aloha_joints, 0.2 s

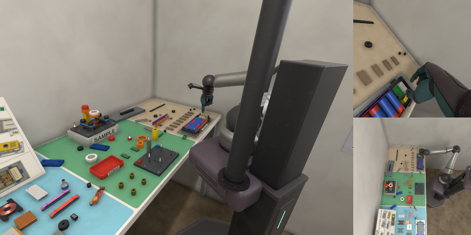R joints 78 67 83 112 -110 67 84, 515 -213 75, 0 -2 -100, 76 -65 1, 11, tips 15 28 124, 15 65 125, 6 43 74, -10 40 66, -21 39 60. Torso joints 618. Base. Camera -301 518 487, 77 -50 -41, -52 -85 6
[1.367, 1.166, 1.445, 1.962, -1.918, 1.172, 1.462, 0.11, 0.015, 0.028, 0.124, 0.015, 0.065, 0.125, 0.006, 0.043, 0.074, -0.010, 0.040, 0.066, -0.021, 0.039, 0.060, 0.618, 0.000, 0.000, 0.000]

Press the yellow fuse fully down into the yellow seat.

[1.440, 1.176, 1.469, 1.985, -1.889, 1.046, 1.251, 0.12, 0.015, 0.029, 0.124, 0.015, 0.065, 0.125, 0.007, 0.044, 0.073, -0.010, 0.040, 0.066, -0.022, 0.039, 0.059, 0.618, 0.000, 0.000, 0.000]
